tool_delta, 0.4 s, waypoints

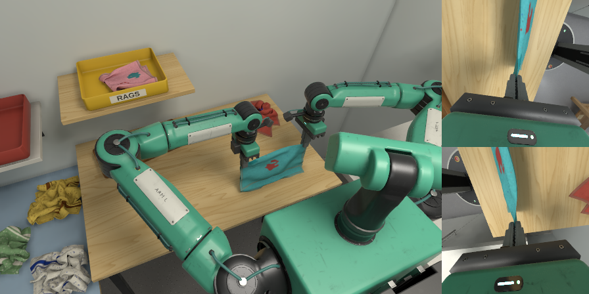R 313 781 724, 1 100 -4, -38 4 92, 2. L 84 781 627, 2 100 -4, 39 -5 -92, 2. Base. Camera 921, 0 74 67, 100 -1 0

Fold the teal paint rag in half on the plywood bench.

R501524518507500500498 L500475517493500500498 B500500500
